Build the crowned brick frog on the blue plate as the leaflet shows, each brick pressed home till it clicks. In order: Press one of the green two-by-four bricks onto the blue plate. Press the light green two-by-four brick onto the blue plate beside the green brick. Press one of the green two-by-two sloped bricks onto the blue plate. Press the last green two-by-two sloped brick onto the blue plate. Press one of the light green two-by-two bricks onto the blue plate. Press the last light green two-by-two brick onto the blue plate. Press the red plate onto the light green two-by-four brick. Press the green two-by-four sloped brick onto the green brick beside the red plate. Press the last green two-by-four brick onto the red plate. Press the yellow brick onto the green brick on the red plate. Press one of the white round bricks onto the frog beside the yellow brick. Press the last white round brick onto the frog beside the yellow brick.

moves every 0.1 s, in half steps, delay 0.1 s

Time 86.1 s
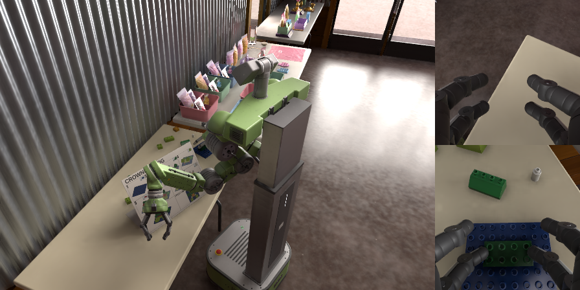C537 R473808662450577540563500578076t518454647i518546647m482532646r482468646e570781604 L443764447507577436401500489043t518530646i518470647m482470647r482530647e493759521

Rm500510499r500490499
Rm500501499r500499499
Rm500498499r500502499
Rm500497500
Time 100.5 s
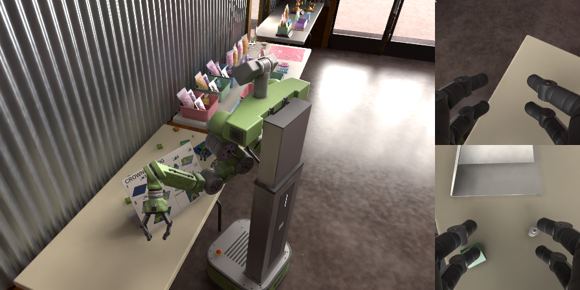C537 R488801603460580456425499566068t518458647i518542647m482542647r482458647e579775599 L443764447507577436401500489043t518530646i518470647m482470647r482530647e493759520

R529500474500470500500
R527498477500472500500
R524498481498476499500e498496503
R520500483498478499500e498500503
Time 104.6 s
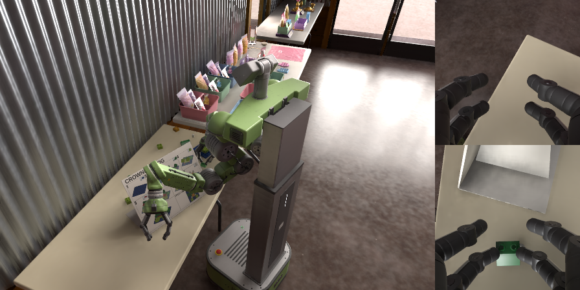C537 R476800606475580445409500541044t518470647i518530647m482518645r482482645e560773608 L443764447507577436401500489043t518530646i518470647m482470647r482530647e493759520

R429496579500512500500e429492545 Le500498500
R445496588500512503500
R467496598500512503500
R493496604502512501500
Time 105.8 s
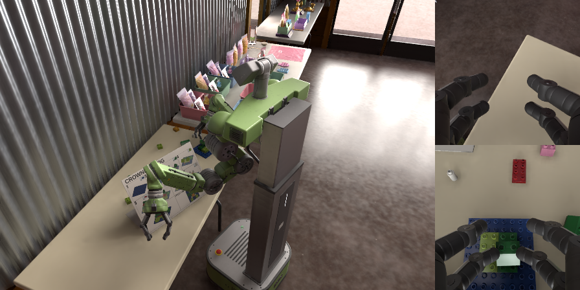C537 R475799660463580452421500561044t518470647i518530647m482518645r482482645e545765631 L443764447507577436401500489043t518530646i518470647m482470647r482530647e493759520

R528508533e506500512
R523510527500504500500
R517508520
R513506512
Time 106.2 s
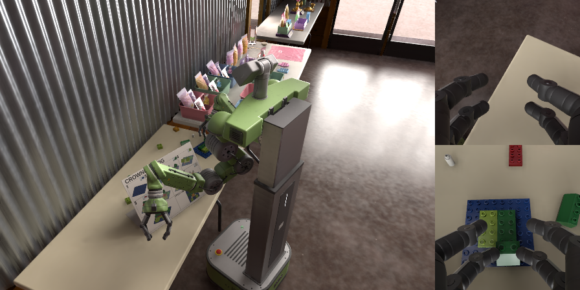C537 R480801667462580453423500563044t518470647i518530647m482518645r482482645e547766634 L443764447507577436401500489043t518530646i518470647m482470647r482530647e493759520

hold
hold
hold
hold
hold
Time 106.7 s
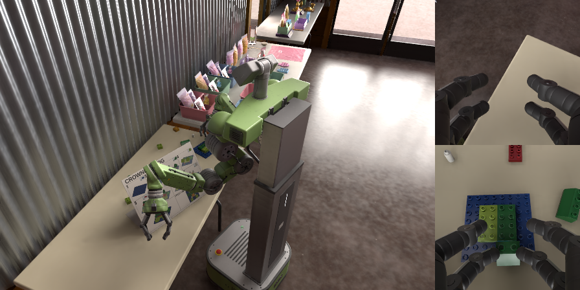C537 R481801668462580453423500563044t518470647i518530647m482518645r482482645e547766634 L443764447507577436401500489043t518530646i518470647m482470647r482530647e493759520

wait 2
R502512497
R501526496
R501526496
R500520497
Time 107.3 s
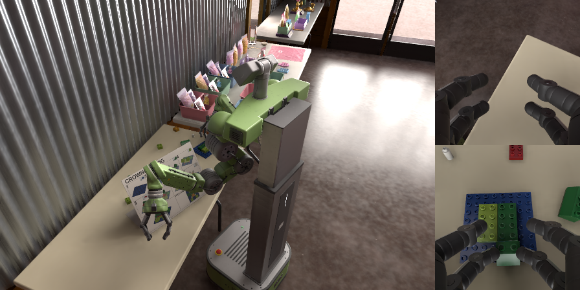C537 R481804667462580453423500563044t518470647i518530647m482518645r482482645e547768634 L443764447507577436401500489043t518530646i518470647m482470647r482530647e493759520

R500514497
R501510498
R503506500
hold
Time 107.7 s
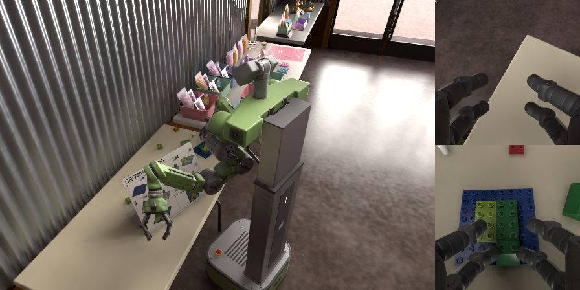C537 R481808667462580453423500563044t518470647i518530647m482518645r482482645e548770633 L443764447507577436401500489043t518530646i518470647m482470647r482530647e493759520

hold
hold
R501504498
R501510498
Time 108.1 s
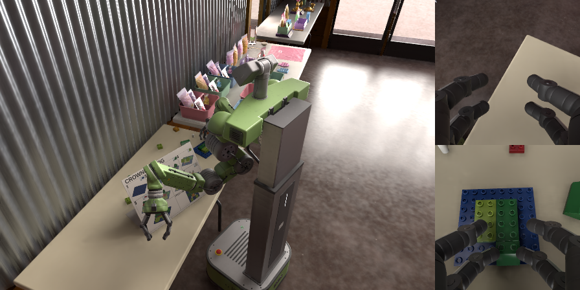C537 R481808667462580453423500563044t518470647i518530647m482517645r482482645e548770633 L443764447507577436401500489043t518530646i518470647m482470647r482530647e493759520

R503514500
R503520500
R503526500
R501528498
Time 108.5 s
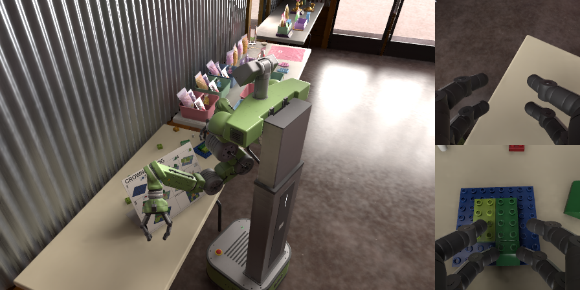C537 R481809667461580454423499563044t518470647i518530647m482517644r482481644e548771633 L443764447507577436401500489043t518530646i518470647m482470647r482530647e493759520

R503530500
R503528500
R504518498
R504510498498500499500
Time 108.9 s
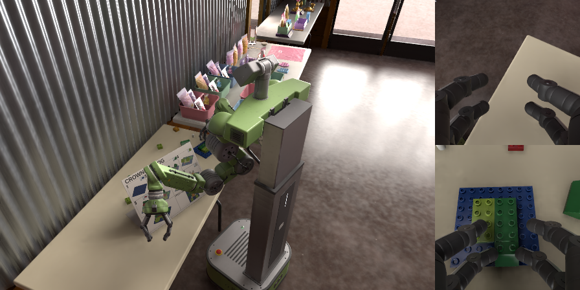C537 R480809667461580454423499563044t518470647i518530647m482516644r482481644e547771634 L443764446507577437401500489043t518530646i518470647m482470647r482530647e493759520

R503502500
R503498500
R503496500
hold
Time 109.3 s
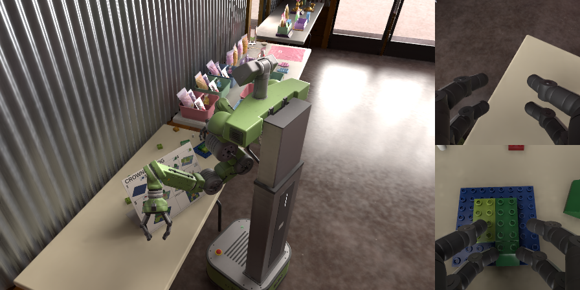C537 R481809667462580454423500563044t518470647i518530647m482517644r482482644e548770633 L443764447507577436401500489043t518530646i518470647m482470647r482530647e492759520

Rm500485494
hold
Rm500506500r500494500
Rm500508499r500491499
Rm500507498r500492499
Rm500512501r500489501
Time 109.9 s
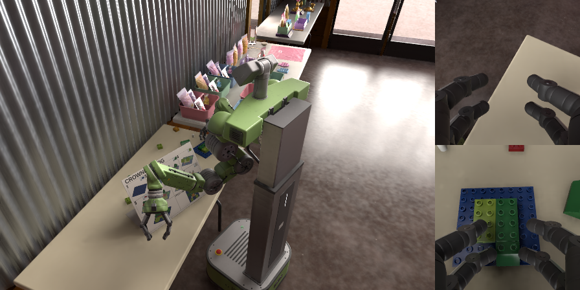C537 R481809667462580454423500563044t518470647i518530647m482522644r482477644e548770633 L443764447507577436401500489043t518530646i518470647m482470647r482530647e492759520

Rm500508502r500494502
Rm500504503r500497502
hold
Rr500501501
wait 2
R501488498
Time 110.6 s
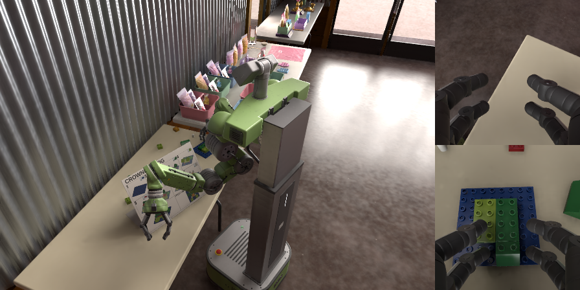C537 R481809667462580454423500563044t518470647i518530647m482530646r482471646e548770633 L443764447507577436401500489043t518530646i518470647m482470647r482530647e493759520

R503478500
R503478500r500499500
R503482500
R501486498
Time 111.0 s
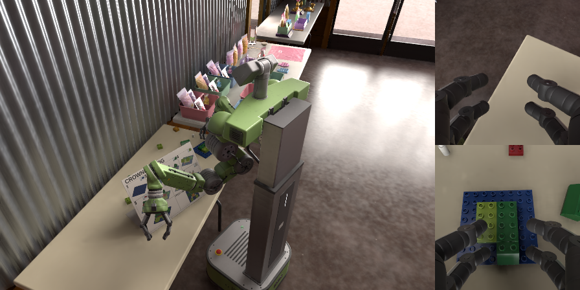C537 R481806667462580454423499563044t518470647i518530647m482530646r482471646e548768633 L443764447507577436401500489043t518530646i518470647m482470647r482530647e493759520

R501490498
hold
hold
hold
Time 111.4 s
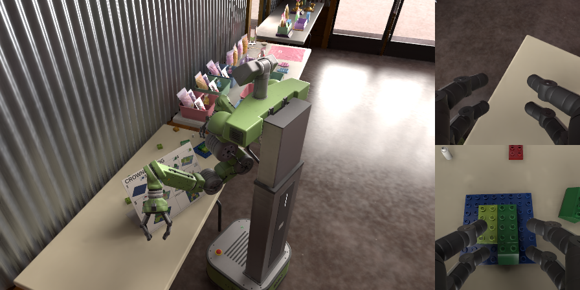C537 R481804667462580454423500563044t518470647i518530647m482530646r482470646e548767633 L443764447507577436401500489043t518530646i518470647m482470647r482530647e492759520

R502496501 L503496500
R502488501e500490500 L503490500e497496498
R501478498e500480500 L501480498e498484499
R501470498e500470500 L501470498e498470499
R503460500e500462500 L503460500e498462499
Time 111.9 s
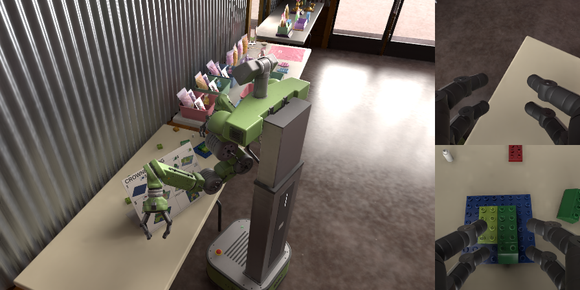C537 R481800667462580454423500563044t518470647i518530647m482530646r482470646e548763633 L443761447507577436401500489043t518530646i518470647m482470647r482530647e492756520

R503452500e499456502 L503452500e498456499
R501450498e499454502 L501450498e498454499
R501452498e499454502 L501454498e498454499
R503452500e500454500 L503454500e500454500
